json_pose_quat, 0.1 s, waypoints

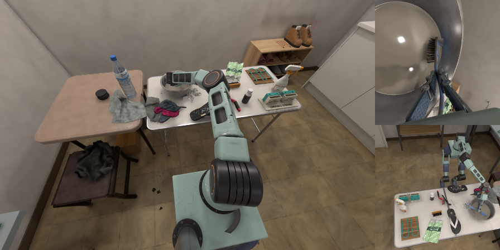R 861 26 80, 72 -32 -61, 68 20 70, 9. Base. Camera -10 124 728, 55 -9 -83, -16 -99 0
{"arm": {"position": [0.861, 0.026, 0.080], "rotation": [0.415, 0.615, 0.654, 0.145], "gripper": 0.009}, "base": [0.000, 0.000, 0.000]}

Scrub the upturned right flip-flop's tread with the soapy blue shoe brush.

{"arm": {"position": [0.861, 0.024, 0.075], "rotation": [0.416, 0.615, 0.654, 0.145], "gripper": 0.000}}
